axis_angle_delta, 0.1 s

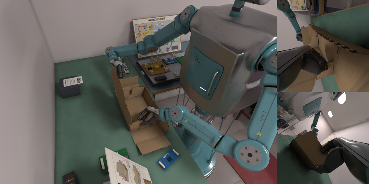R 443 -327 98, 18 68 -71, -12 73 68, 52, tips 15 13 125, 21 80 125, 4 80 125. L 439 2 44, 72 -5 -69, 6 100 -1, 0, tips 15 -40 124, 21 -52 126, 4 -52 124. Base. Camera 662 467 728, -29 -68 -67, -92 39 1

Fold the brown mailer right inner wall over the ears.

right position: 0.1 2.5 0.5; rotation: -0.97 0.07 -0.24 1.8; gripper: 5.2; thumb: 0.0 0.0 0.0; index: 0.0 0.0 0.0
left position: 0.0 0.2 -0.4; rotation: 0.75 0.61 0.25 0.7; gripper: 0.0; thumb: 0.7 -3.1 -1.6; index: -0.2 2.4 -1.3; middle: 0.1 0.7 -0.3
base: 0.0 0.0 0.0
